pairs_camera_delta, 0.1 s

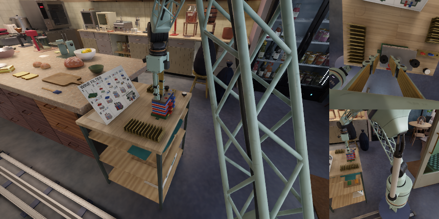R -35 -95 865, 0 80 61, 39 -56 74, 42. Base. Head -16 37. Camera 1465, 0 -80 -60

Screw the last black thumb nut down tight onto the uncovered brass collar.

position x=+0 y=+0 z=+0 rotation rx=+0.0 ry=-16.0 rz=-12.0 | head pan=+0.1 tilt=+0.0
